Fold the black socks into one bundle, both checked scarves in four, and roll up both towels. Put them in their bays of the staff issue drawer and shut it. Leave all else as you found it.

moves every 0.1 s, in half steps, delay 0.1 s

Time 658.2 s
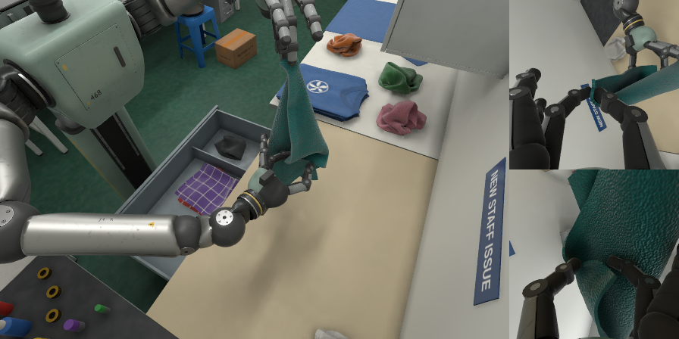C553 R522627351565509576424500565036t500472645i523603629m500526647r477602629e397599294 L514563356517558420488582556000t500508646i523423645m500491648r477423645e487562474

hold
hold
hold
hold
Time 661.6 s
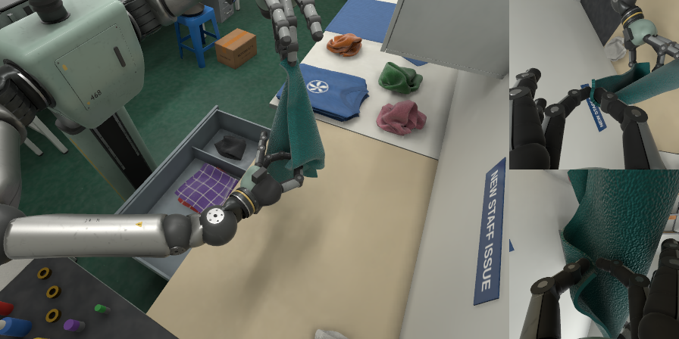C553 R519624350565509576424500565008t500485643i523591639m500510644r477591639e393597292 L514563356517558420488582556000t500508646i523423645m500491648r477423645e487562474

Rr500507494
Ri500503497r500506495
Ri500505496
Ri500505496m500501501
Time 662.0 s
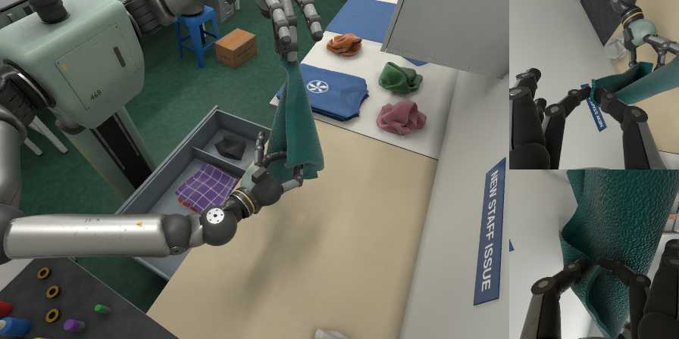C553 R519624351565509576424500565011t500484644i523595636m500513645r477596635e394597292 L514563356517558420488582556000t500508646i523423645m500491648r477423645e487562474

Ri500507495
Rr500502499
Ri500503497
Rr500502499
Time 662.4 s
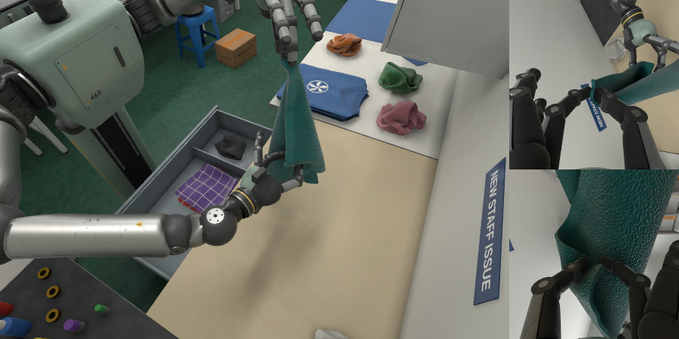C553 R519624351565509576424500565012t500484644i523599633m500514646r477598633e394597292 L514563356517558420488582556000t500508646i523423645m500491648r477423645e487562474

hold
Rr500501499
hold
hold
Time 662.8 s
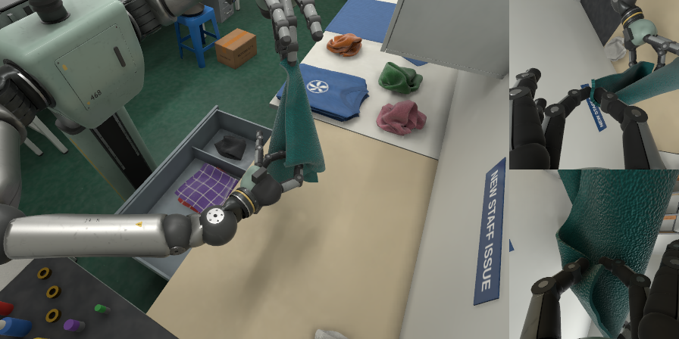C553 R519624351565509576424500565012t500484644i523597634m500514646r477599632e394597292 L514563356517558420488582556000t500508646i523423645m500491648r477423645e487562474

Ri500504496
hold
hold
hold
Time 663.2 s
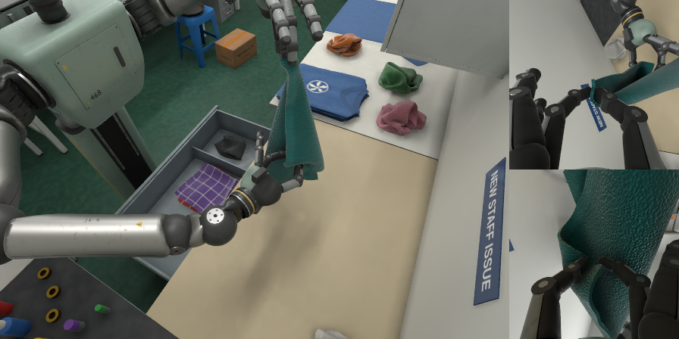C553 R519624351565509576424500565012t500484644i523597634m500514646r477599633e394597292 L514563356517558420488582556000t500508646i523423645m500491648r477423645e487562474

hold
hold
Rr500503497
hold
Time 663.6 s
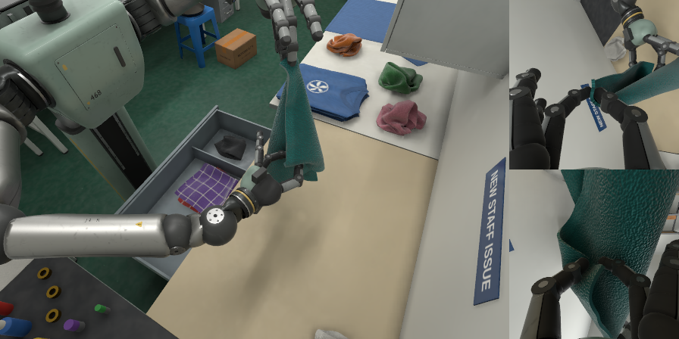C553 R519624351565509576424500565012t500484644i523597634m500514646r477599633e394597292 L514563356517558420488582556000t500508646i523423645m500491648r477423645e487562474

hold
hold
hold
hold
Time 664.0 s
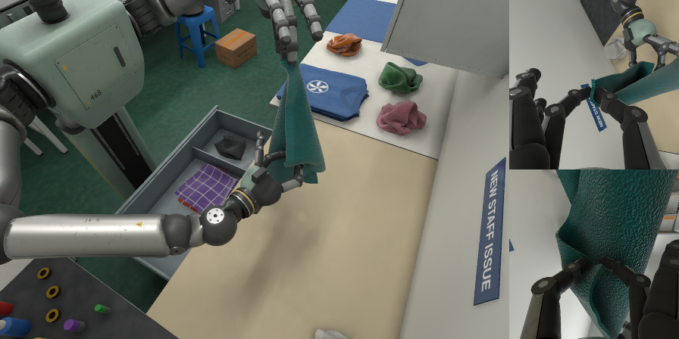C553 R519624351565509576424500565012t500484644i523597634m500514646r477598633e394597292 L514563356517558420488582556000t500508646i523423645m500491648r477423645e487562474

hold
hold
hold
hold
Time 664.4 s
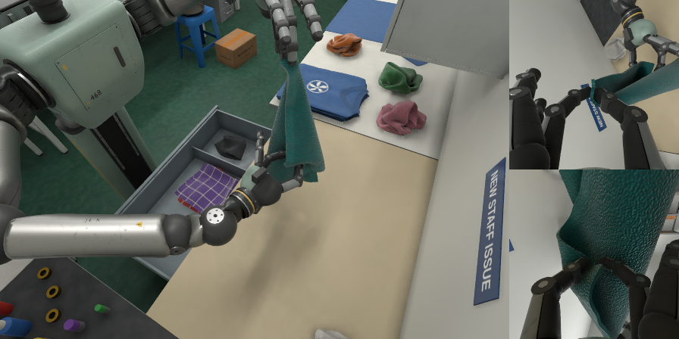C553 R519624351565509576424500565012t500484644i523597634m500514646r477598633e394597292 L514563356517558420488582556000t500508646i523423645m500491648r477423645e487562474

hold
hold
hold
hold
hold
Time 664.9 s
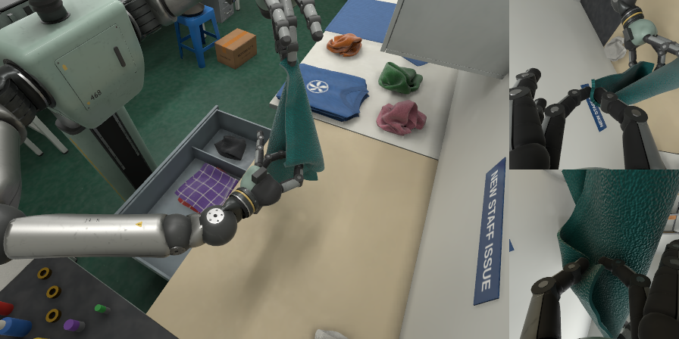C553 R519624351565509576424500565012t500484644i523597634m500514646r477598633e394597292 L514563356517558420488582556000t500508646i523423645m500491648r477423645e487562474

hold
hold
hold
hold
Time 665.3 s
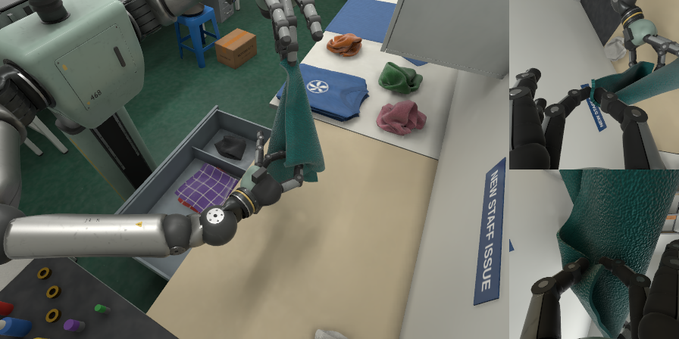C553 R519624351565509576424500565012t500484644i523597634m500514646r477598633e394597292 L514563356517558420488582556000t500508646i523423645m500491648r477423645e487562474

hold
hold
hold
hold
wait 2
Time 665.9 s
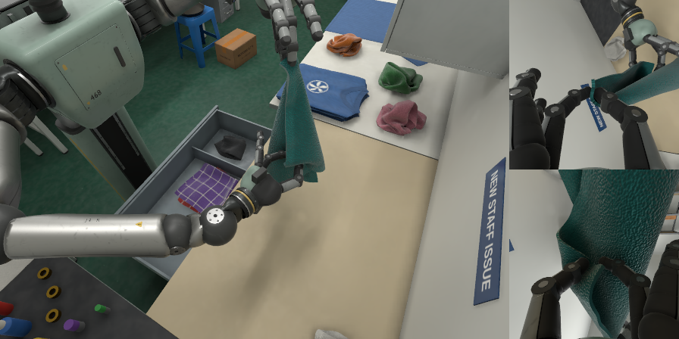C553 R519624351565509576424500565012t500484644i523597634m500514646r477598633e394597292 L514563356517558420488582556000t500508646i523423645m500491648r477423645e487562474

hold
hold
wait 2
R498496501509500509500
R497494499516502517500
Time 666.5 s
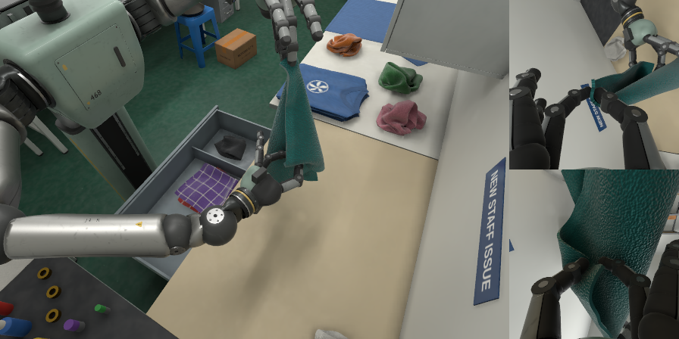C553 R519624351565509576424500565012t500484644i523597634m500514646r477598633e394597292 L514563356517558420488582556000t500508646i523423645m500491648r477423645e487562474

R497496499518502520500
R497496499518502522500
R497494499520502521500
R497494499518502522500
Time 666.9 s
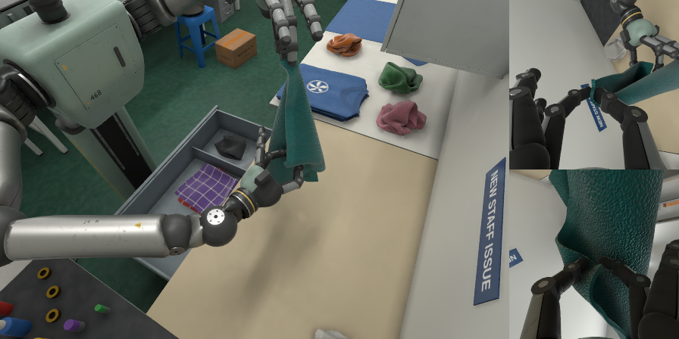C553 R519623350564509576426481565012t500484644i523597634m500514646r477598633e393598292 L514563356517558420488582556000t500508646i523423645m500491648r477423645e487562474

R499494498518502522500e503502501
R499494498518504520500
R498496501511502512500
hold
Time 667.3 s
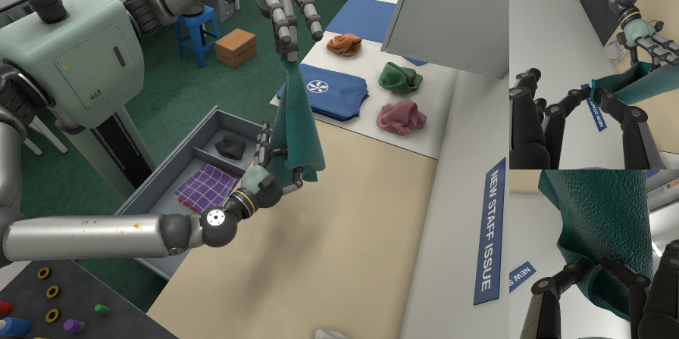C553 R519622350564509576432461562012t500484644i523597634m500514646r477598633e393599291 L514563356517558420488582556000t500508646i523423645m500491648r477423645e487562474

hold
hold
hold
hold
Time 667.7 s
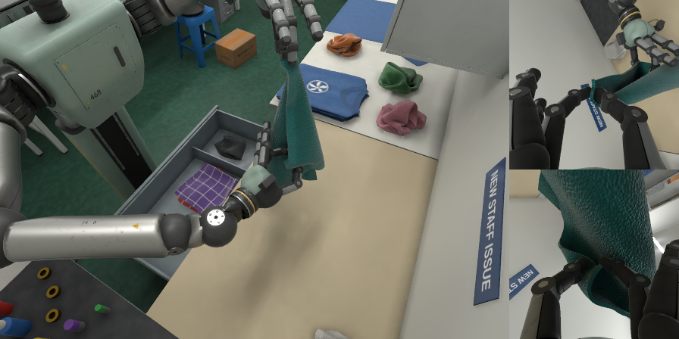C553 R519622350564509576433458561012t500484644i523597634m500514646r477598633e393599291 L514563356517558420488582556000t500508646i523423645m500491648r477423645e487562474

hold
hold
hold
hold
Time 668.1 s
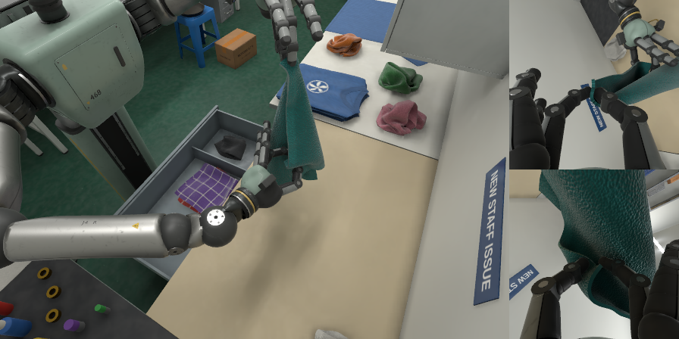C553 R519622350564509576433458561012t500484644i523597634m500514646r477598633e393599291 L514563356517558420488582556000t500508646i523423645m500491648r477423645e487562474

hold
hold
hold
hold
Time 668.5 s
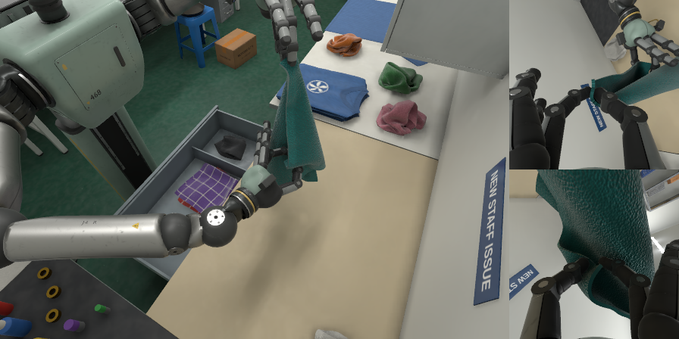C553 R519622350564509576433458561012t500484644i523597634m500514646r477598633e393599291 L514563356517558420488582556000t500508646i523423645m500491648r477423645e487562474

Rt500499501i500502498r500503498
Rm500501500
Rt500496501m500504500r500504496
Rt500494500i500504497m500507500
hold
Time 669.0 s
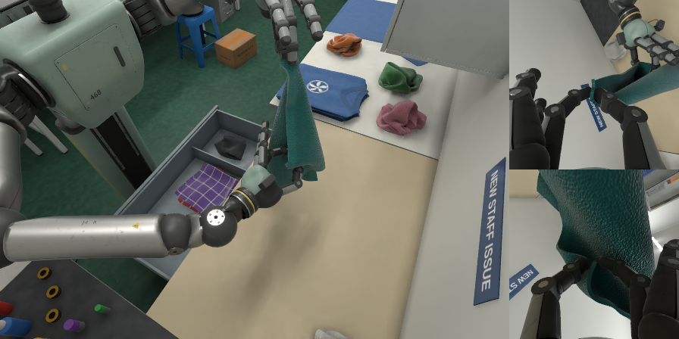C553 R519622350564509576433458561016t500482645i523595636m500516646r477601631e393599291 L514563356517558420488582556000t500508646i523423645m500491648r477423645e487562474

Ri500505496
Rt500499500i500504496m500500501
Ri500504496m500500501
Rt500503499i500503497m500495498r500499501
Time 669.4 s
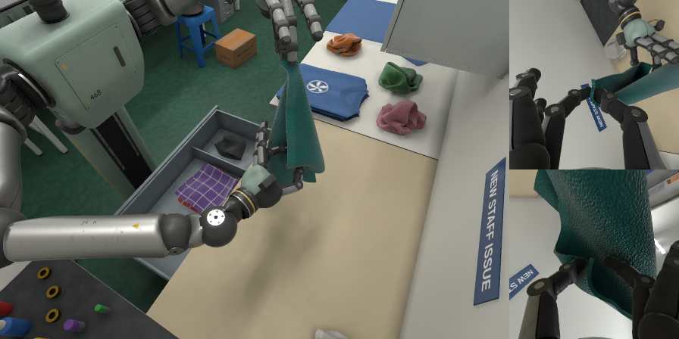C553 R519622350564509576433458561025t500478645i523599632m500520647r477602629e393599291 L514563356517558420488582556000t500508646i523423645m500491648r477423645e487562474

Rt500507498i500501499m500490496r500496504
Rt500507498i500497502r500494505
Rt500509497i500496503m500488496r500494505
Rt500509497i500495503m500489496r500494505
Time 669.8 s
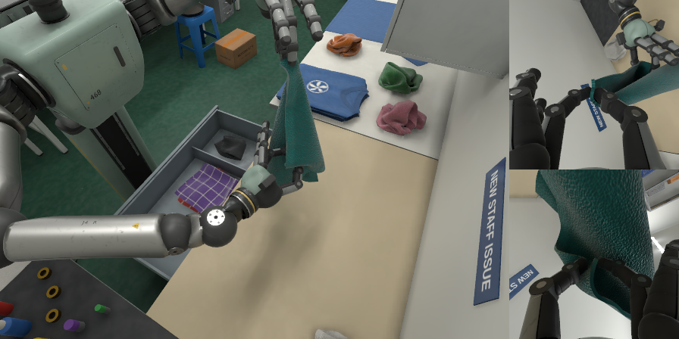C553 R519622350564509576433458561010t500483643i523595636m500512644r477598633e393599291 L514563356517558420488582556000t500508646i523423645m500491648r477423645e487562474

Rt500510497i500498501m500488495r500494505
Rt500510497i500499500m500488495r500493505
Rt500511496i500501499m500486494
Rt500511496m500485494
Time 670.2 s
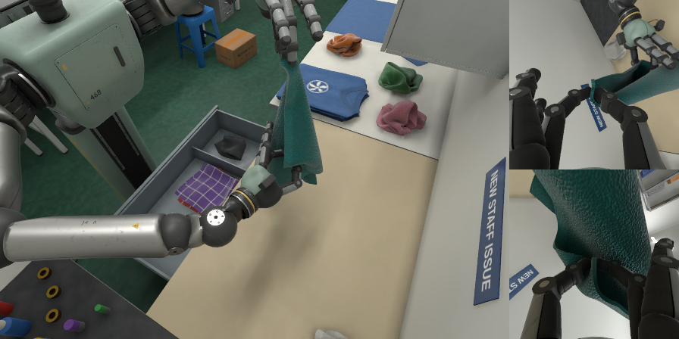C553 R519622350564509576433458561001t500488642i523586642m500507643r477591639e393599291 L514563356517558420488582556000t500508646i523423645m500491648r477423645e487562474

Rt500515494m500480490r500496502
Rt500516493m500479489r500495503
Rt500519491i500504497m500475485r500495503
Rm500474485r500495503
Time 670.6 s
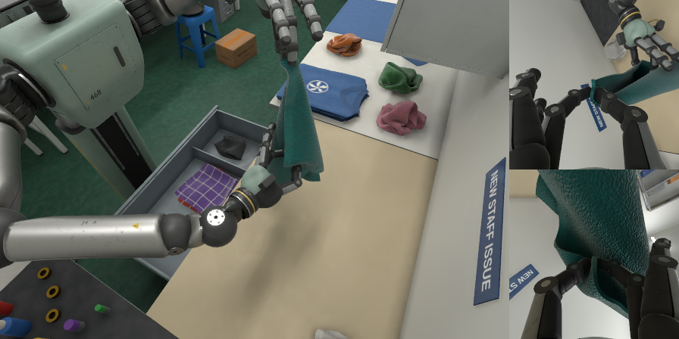C553 R519622350564509576433458561001t500489643i523585643m500507643r477586641e393599291 L514563356517558420488582556000t500508646i523423645m500491648r477423645e487562474

Rt500519490
hold
Rm500473484
hold
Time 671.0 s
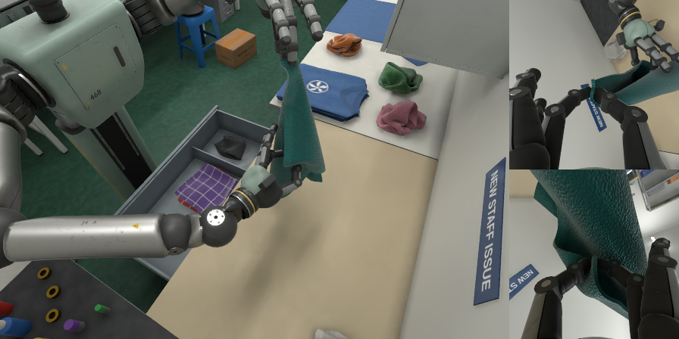C553 R519622350564509576433458561000t500489643i523584643m500507643r477582644e393599291 L514563356517558420488582556000t500508646i523423645m500491648r477423645e487562474

Ri500505497
hold
hold
hold
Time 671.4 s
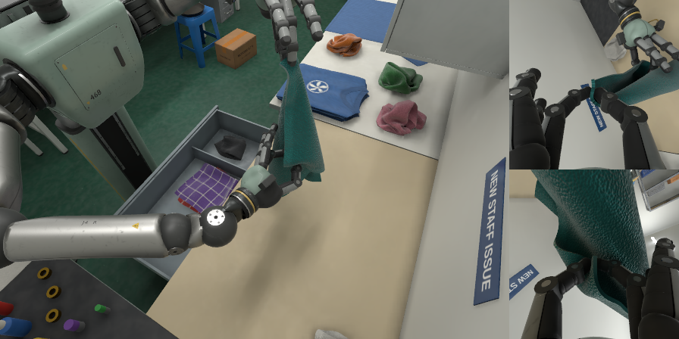C553 R519622350564509576433458561000t500489643i523587641m500507643r477582644e393599291 L514563356517558420488582556000t500508646i523423645m500491648r477423645e487562474

hold
hold
hold
hold
